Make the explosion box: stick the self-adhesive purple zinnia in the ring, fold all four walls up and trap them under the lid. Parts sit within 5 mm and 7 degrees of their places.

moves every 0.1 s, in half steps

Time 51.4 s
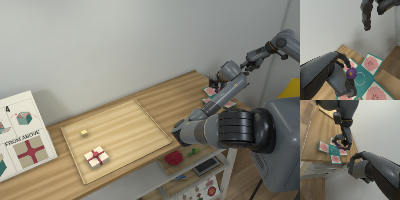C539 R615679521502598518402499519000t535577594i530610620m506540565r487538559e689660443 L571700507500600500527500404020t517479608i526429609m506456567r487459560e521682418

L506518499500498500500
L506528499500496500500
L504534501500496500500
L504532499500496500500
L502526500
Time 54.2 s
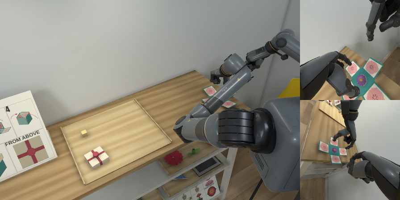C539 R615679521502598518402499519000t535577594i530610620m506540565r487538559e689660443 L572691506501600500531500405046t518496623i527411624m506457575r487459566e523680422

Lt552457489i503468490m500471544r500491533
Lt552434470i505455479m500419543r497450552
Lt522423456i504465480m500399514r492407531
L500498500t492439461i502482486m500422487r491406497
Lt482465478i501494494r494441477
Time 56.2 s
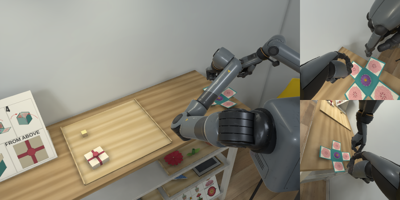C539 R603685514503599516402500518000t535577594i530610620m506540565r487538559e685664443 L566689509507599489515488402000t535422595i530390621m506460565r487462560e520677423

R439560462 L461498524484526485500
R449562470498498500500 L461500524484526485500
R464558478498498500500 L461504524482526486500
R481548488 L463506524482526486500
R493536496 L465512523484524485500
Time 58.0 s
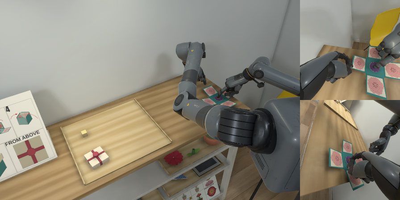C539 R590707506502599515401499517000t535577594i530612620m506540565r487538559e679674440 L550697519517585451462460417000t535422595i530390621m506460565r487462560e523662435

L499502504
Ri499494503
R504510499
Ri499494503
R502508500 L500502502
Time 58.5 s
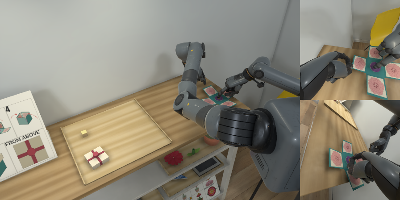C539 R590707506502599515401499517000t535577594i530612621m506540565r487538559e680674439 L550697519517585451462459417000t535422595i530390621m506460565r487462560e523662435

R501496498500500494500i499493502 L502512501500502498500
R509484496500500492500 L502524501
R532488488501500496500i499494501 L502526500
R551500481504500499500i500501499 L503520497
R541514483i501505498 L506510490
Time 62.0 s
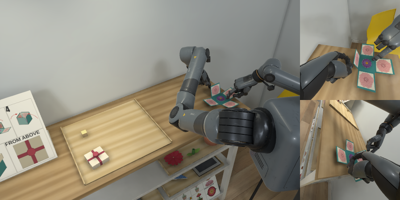C539 R600705501502598521402498517000t535577594i529607621m506540565r487538559e690675433 L553697509517587454461463416000t535422595i530390621m506460565r487462560e518671427

R517484444522498513500 L447502454525496502500e442536426
R519488435515498509500 L470508429527496501500
R516490434 L500512418529496501500
R514502443 L518516442529496501500
R514510455 L527518475529498501500
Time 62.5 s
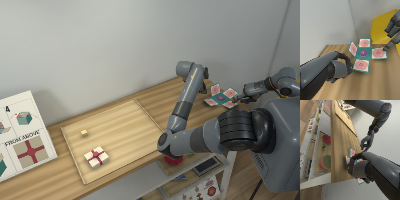C539 R604702485495595532402490516000t535577594i530610621m506540565r487538559e702679419 L547699494517596479465486407000t535422595i530390621m506460565r487462560e506684402

R508512475 L543524497529498499500
L550528504527496499500
R500502500 L534518504518498499500
R500500500 L513506501
hold
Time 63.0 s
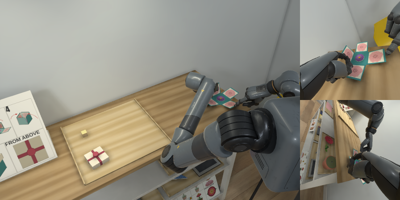C539 R605703482495595532402490516000t535577594i530610621m506540565r487537559e703680416 L556704495517598498466504406000t535422595i530390621m506460565r487462560e509690394

hold
R500500500
hold
hold
L500498498
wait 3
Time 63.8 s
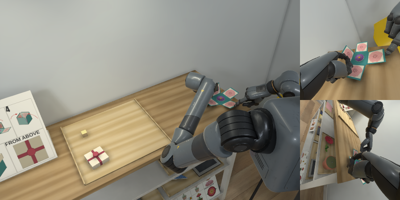C539 R605703482495595532402490516000t535577594i530610621m506540565r487537559e703680416 L556704495517598498466504406000t535422595i530390621m506460565r487462560e509690394

R508512498500500502500 L507508496
R516524498501502504500 L513516495500498502500
R512524499 L513518495
R504520501500500502500 L509518496
R496512507 L504520499
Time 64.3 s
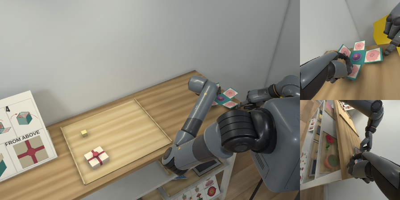C539 R608709482494595532402488516000t535577594i530610621m506540565r487537559e705681413 L559708494516599498467504406000t535422595i530390621m506460565r487462560e510691393

R489504513 L500518500
R488494517
R489488521 L500504498498498500500
R489480521 L500502500
R487474522
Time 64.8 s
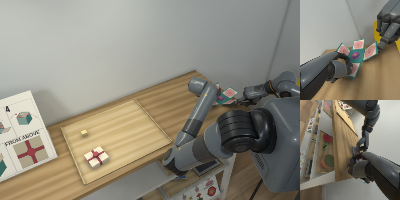C539 R604706487494595532402488516000t535577594i530610621m506540565r487538559e702680417 L559710494517599498467504406000t535422595i530389620m506460565r487462560e510692392

R485472522i500500499
R485474524
R483482531 Li500502501
R478488536i500501500
R478496536
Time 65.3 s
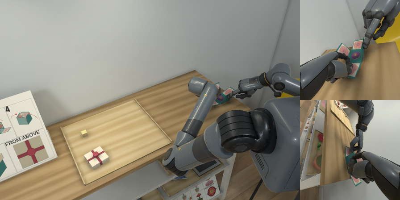C539 R599700495494595532402488516000t535577594i530610620m506540565r487537559e696678426 L559710494517599498467504406000t535422595i530389620m506460565r487462560e510692392

R480504534
R483514529 Li500502501
R485522524
R490522517 Li500503501
R492516510i500499500
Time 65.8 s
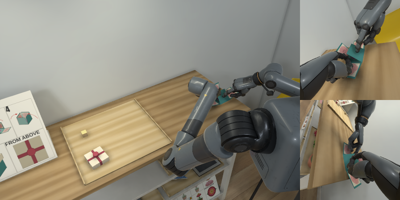C539 R595705502493595532402488516000t535577594i530610621m506540565r487537559e691678430 L559710494517599498467504406000t535422595i530390621m506460565r487462560e510692392

R497508505
hold
hold
hold
hold
hold
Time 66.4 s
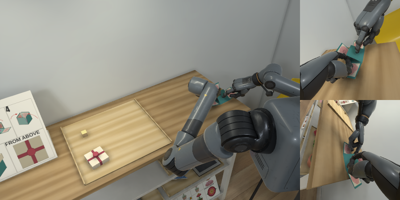C539 R595705502493595532402488516000t535577594i529610620m506540565r487537559e690679430 L559710494517599498467504406000t535422595i530390621m506460565r487462560e510692392

R503498495
R509494485
R518490466e521508478
R529490451
R536492454496500501500
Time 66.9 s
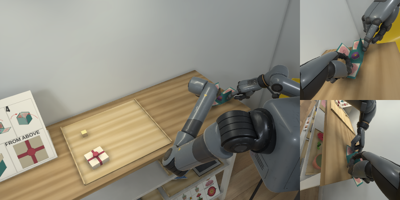C539 R600703494493595532402487516000t535577594i529610621m506540565r487537559e695680425 L559710494517599498467504406000t535422595i530390621m506460565r487462560e510692392

R542494469490498501500 Li500503501
R559498506478496503500
R572502542468496506500
R568500572467496506500
R551500588467496506500
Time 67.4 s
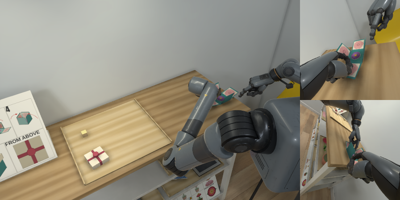C539 R616703502488599509402487516000t535577594i529610621m506540565r487537559e702673426 L559710494517599498467504406000t535422595i529390621m506460565r487462560e510692392

R527502590467496506500
R509508584467494506500
R498516573468496506500
R493522562470496505500
R496520540480498503500
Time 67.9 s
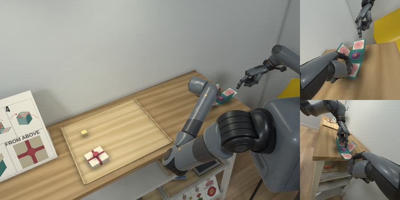C539 R617706520482596479402485515000t535577594i529610621m506540565r487537559e681664445 L559710494517599499467504406000t535422595i529390621m506460565r487462560e510692392

R498510517492500500500
hold
Li500502501
hold
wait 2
R500502502
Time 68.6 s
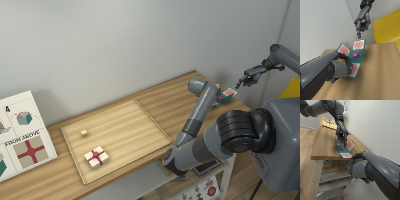C539 R617707521482596477402485515000t535577594i529610621m506540565r487537559e677662447 L559710494517599498467504406000t535422595i530390621m506460565r487462560e510692392

hold
hold
hold
R495506505500498500500 Li500502500
R492512508500496500500
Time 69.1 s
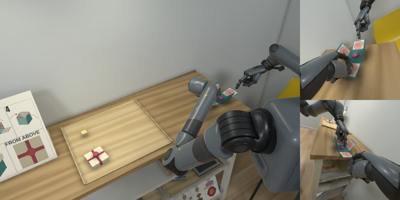C539 R617708522482596477402485514000t535577594i529610621m506540565r487537559e676662448 L559710494517599498467504406000t535422595i530390620m506460565r487462560e510692392

R491516506500496500500
R494516501500496498500
R493510498 Li500503501
R490504494500500500500
R485500489
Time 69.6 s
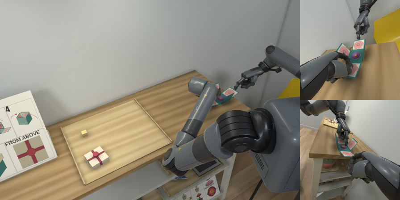C539 R614711521483596476402486512000t535577594i529610621m506540565r487537559e672661449 L559710494517599498467504406000t535422595i530390620m506460565r487462560e510692392

R480494486 Li500504502
R480484486
R481476488i500501500
R481472488 Li500502501
R478474487
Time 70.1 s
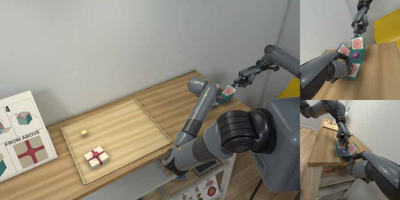C539 R609705518483596477402486512000t535577594i530610621m506540565r487537559e674663448 L559710494517599499467504406000t535422595i529391621m506460565r487462560e510692392

R473478484
R471484483
R468490479
R466496478
R468506479
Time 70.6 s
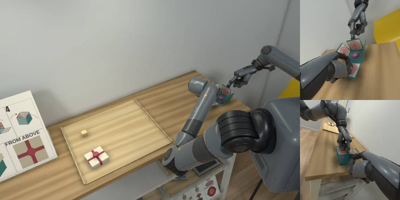C539 R600702512483596477402486512000t535577594i530610621m506540565r487537559e675665446 L559710494517599498467504406000t535422595i529390621m506460565r487462560e510692392

R473514482
R478518485
R483522488
R488520493
R491518496
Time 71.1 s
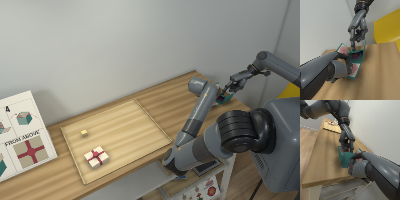C539 R595707509483596476402486512000t535577594i530610621m506540565r487537559e674668445 L559710494517599498467504406000t535422595i529390621m506460565r487462560e510692392

Li500502501
hold
R500500500
Li500501500
L498502499
L495490497498498500500
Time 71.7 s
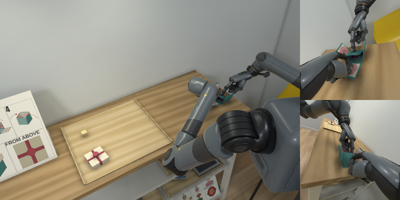C539 R595708509483596476402486512000t535577594i530610621m506540565r487537559e673669445 L558710493517599498467504406000t535422595i530390621m506460565r487462560e510692392

L490476492500496498500
L479476481507498488500
L465484466514500480500i500499500
L455488452512500483500
R498500499 L451490446
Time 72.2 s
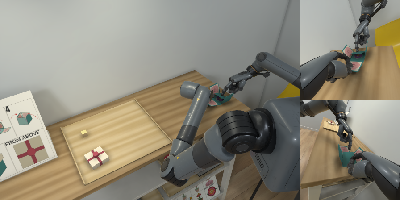C539 R595708509483596476402486512000t535577594i530610621m506540565r487537559e673669445 L553705488526596504469513406000t535422595i529390621m506460565r487462560e507693380

L456496449
R500502500 L467504459
R498506499 L481516472
R495508495 L490524486
R497506497 L497526495500498500500
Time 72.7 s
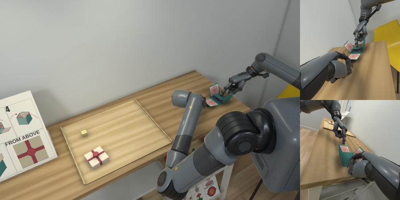C539 R594709508483596476402486512000t535577594i530610621m506540565r487537559e673669445 L544707477528596506470514406000t535422595i530390621m506460565r487462560e504691368

L502522501
L512512507
R500500500 L519502512
L520492514
L519484512
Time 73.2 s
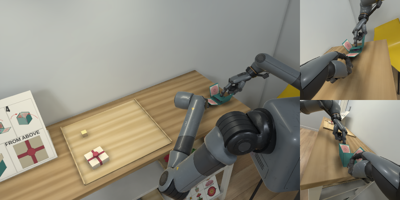C539 R594709508483596476402486512000t535577594i530610621m506540565r487537559e673669444 L547710479528596506470514406000t535422595i529390621m506460565r487462560e506693370

L519478512
L522474513
R500502500 L524474515i500499499
L527478516
L525490516
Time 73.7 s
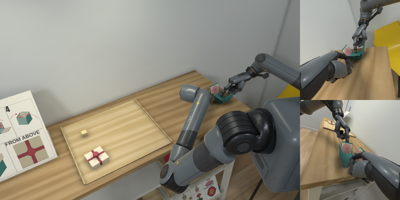C539 R594709508483596476402486512000t535577594i530610621m506540565r487537559e673669444 L553703483528596506470514406000t535422595i530390620m506460565r487462560e507693377

L522504515
R500504500i500499500 L517520510499502502500
R498508499 L510528506497500505500
R495512497 L505530505497500503500
R497516497 L508526508
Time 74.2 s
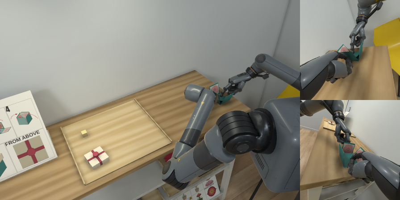C539 R594710508482596477402485513000t535577594i530612620m506540565r487537559e673670444 L557708485526597504470512405000t535422595i530390620m506460565r487462560e509694380

R498516499 L516516521i500500501
L520506532
L517506525i500497499
R498514500i500497502 Li501490496
Ri500497502 L510514508i502486495
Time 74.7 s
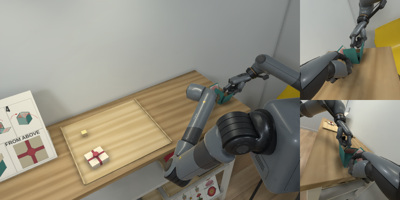C539 R593710508481595477402483513000t535577594i530611620m506540565r487537559e673670444 L559709489526596506471514405000t535422595i528403624m506460565r487462560e511694384

Li501486496
L508512506
R497514497 Li502485496
L508512506495502503500i502483495
Li502481494
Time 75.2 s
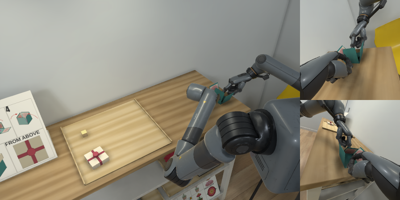C539 R594710508480595477402483514000t535577594i530611621m506540565r487537559e673670444 L560709489526596506470514406000t535422595i528401624m506460565r487462560e511694384

L505512503i502480493
R498506499i500497501 L495508489492502502500i502478492
R500496500i500496501 L483502475490502502500i502478491
R507490502498496492500i500497501 L475488475i502482491
R511484503500496492500i500497501 L472478478i501489493
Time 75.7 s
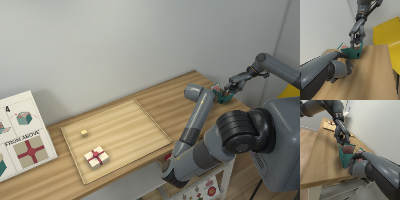C539 R595708509483596476402486513000t535577594i529609621m506540565r487537559e673669444 L556708485525597502469510405000t535422595i531378614m506460565r487462560e508693381

R507486502i500498500 L480482486i499506503
Ri500501499 L492492494i499509505
Ri500502499 Li499510505
Ri500503499 Li499508504
hold
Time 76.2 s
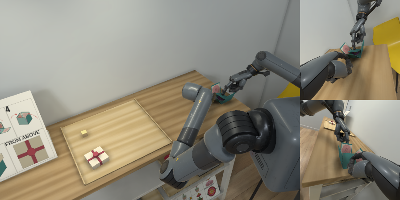C539 R596707509485596476401488512000t535577594i529610620m506540565r487537559e673668445 L554706484525597501469509405000t535422595i530388620m506460565r487462560e507692380

Ri500501500 L500500500
hold
R500500498
hold
R502500500 L502500500
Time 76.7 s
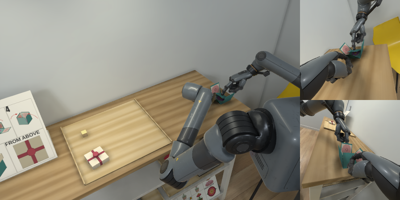C539 R595707509485596476401488512000t535577594i530610621m506540565r487537559e673668445 L554706484525597501469509405000t535422595i530390621m506460565r487462560e507692380

hold
R502500500
hold
R498502499 L502506501
R495506497 L505514503502502500500
R493510496 L509518504
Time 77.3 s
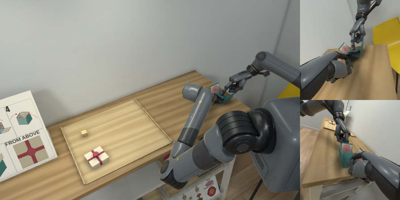C539 R595708509485596476401488512000t535577594i530610621m506540565r487537559e673668445 L555708484525597502469510406000t535422595i530390621m506460565r487462560e507693380

R495512495 L512516507502500500500
R497514497 L517512512504500499500e518510506
R498514499 L521508517
R500514498 L522502523
R500514498i500498501 L520502530
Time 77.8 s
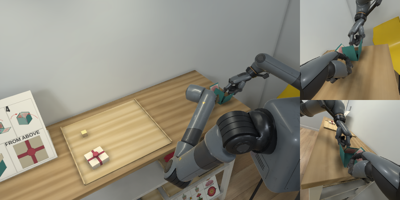C539 R594709508484596477402486512000t535577594i530611620m506540565r487537559e673669444 L559710488525597504469512406000t535422595i529396623m506460565r487462560e511694382

L519506526i501493497
R498514499i500498501 L515510517
hold
Ri500498501 Li502481494
Ri500497501 Li502479494
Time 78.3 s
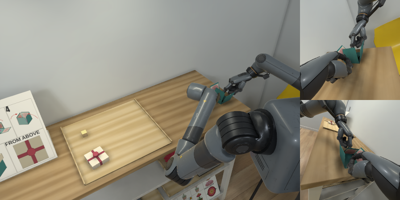C539 R594709508482596477402485513000t535577594i530611621m506540565r487537559e673670444 L560709490526596506469514406000t535422595i528404624m506460565r487462560e512695385

Li502477493
Li502480495
Li502481494
Li502482493
L505508505i502480492
R497508497 L496506491494502501500i502479491
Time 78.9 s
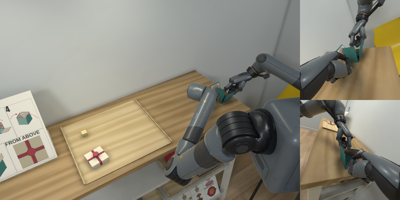C539 R595709509482596477402485514000t535577594i530610621m506540565r487537559e673670444 L561710490526597505469513406000t535422595i529399624m506460565r487462560e512695385

R499500496 L483500473i502479491
R504492499 L472488470496502501500i502480490
R511488501500496494500 L468478473i501495497
R509488502 L477482483i499508504
R504494501500498498500i500501500 Li499512506
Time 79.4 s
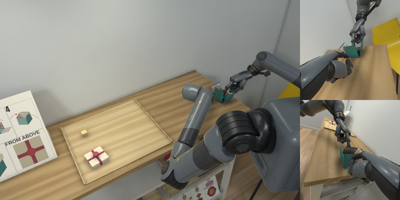C539 R596707509485596476401488512000t535577594i529608621m506540565r487537559e674668445 L555707484525597503468511406000t535422595i531379615m506460565r487462560e508693380

L498500500i499510505
Ri500501499 Li499506503
R500500500 L500500500
R500500500 L502498500498498500500
R505500505501500504500i500501500 L507476502495494505500
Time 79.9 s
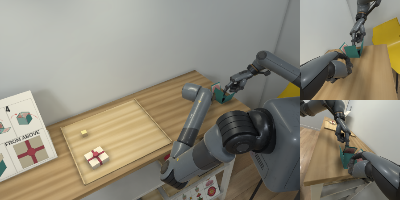C539 R596707509486596476401488511000t535577594i529609620m506540565r487537559e673668445 L554706484525597502468510406000t535422595i530390621m506460565r487462560e507693380

R512498514501502506500 L514452505492490510500
R528496522 L521440509489488515500
R542492527 L526440512487486516500
R551492532 L530450513487486516500
R554492536502500500500 L537462515487488516500
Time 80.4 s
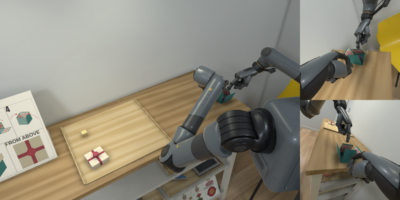C539 R604705515483596477402485512000t535577594i530610621m506540565r487537559e674665446 L560692486513599495479497402000t535422595i529390621m506460565r487462560e508689396

R539480523504504493500e518478508 L543476522489490513500
R518464506506510484500 L548490525492494510500
R505456495508512482500 L537512517497496505500
R498452490508512482500 L521530509
R490450486508512482500 L502530501500500500500
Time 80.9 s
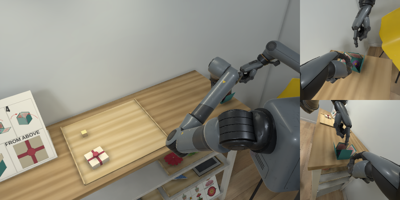C539 R610696517493598483402497519000t535577594i530610621m506540565r487537559e681661447 L569692491506599489486490401000t535422595i529390621m506460565r487462560e514686409

R484452485506510484500 L493520496
R489468488505508488500 L485510491
R494484493504506493500 L483502488
R501496498 L492494494
L502488501
